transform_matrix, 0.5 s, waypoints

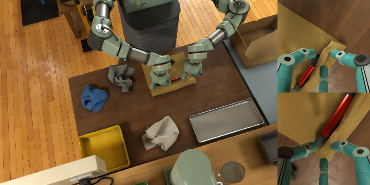R 513 -81 862, -11 -1 -99, 99 0 -11, 34, tips 0 -24 146, 22 13 146, -22 12 146. L 508 88 863, -11 0 -99, 49 87 -5, 34, tips 0 24 146, 22 -13 147, -22 -13 146. Base. Camera 1037 -252 1953, -42 5 -91, 27 96 -7
right matrix: -0.001 0.994 -0.108 0.513 1.000 0.001 -0.006 -0.081 -0.006 -0.108 -0.994 0.862; gripper: 0.034; thumb: 0.000 -0.024 0.146; index: 0.022 0.013 0.146; middle: -0.022 0.012 0.146
left matrix: -0.863 0.493 -0.109 0.508 0.496 0.868 0.003 0.088 0.096 -0.051 -0.994 0.863; gripper: 0.034; thumb: 0.000 0.024 0.146; index: 0.022 -0.013 0.147; middle: -0.022 -0.013 0.146
base: 0.000 0.000 0.000

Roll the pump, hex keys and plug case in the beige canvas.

right matrix: -0.008 0.968 0.250 0.506 1.000 0.007 0.002 -0.098 0.001 0.250 -0.968 0.856; gripper: 0.022; thumb: 0.000 -0.020 0.146; index: 0.017 0.010 0.146; middle: -0.017 0.010 0.147
left matrix: -0.842 0.479 0.249 0.500 0.495 0.869 0.003 0.090 -0.215 0.126 -0.968 0.855; gripper: 0.021; thumb: 0.000 0.020 0.146; index: 0.018 -0.010 0.147; middle: -0.017 -0.010 0.146
